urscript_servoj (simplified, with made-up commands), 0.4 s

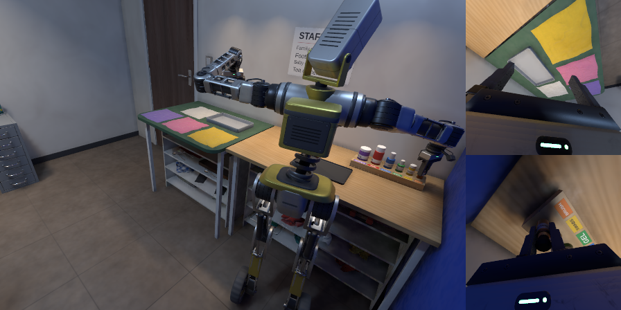R joints 64 59 -76 46 86 -75 -61, 471 -552 870, 0 0 -100, -74 68 0, 24. L joints 85 86 -63 97 -99 98 -143, 409 520 1143, 27 15 -95, -50 87 0, 110. Torso joints 473. Base. Camera -879 -68 1451, 81 35 -47, 42 -90 6
right: servoj([1.1174, 1.0256, -1.3279, 0.8057, 1.5066, -1.3005, -1.0687])
right: rq_move(199)
left: servoj([1.4847, 1.5074, -1.0978, 1.6888, -1.7322, 1.7109, -2.4887])
left: rq_move(0)
set_torso([0.473])
set_base([0.000, 0.000, 0.0000])

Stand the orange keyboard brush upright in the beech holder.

right: servoj([1.1014, 1.0107, -1.3254, 0.7820, 1.5087, -1.2830, -1.0788])
right: rq_move(208)
set_base([0.000, 0.000, -0.0001])
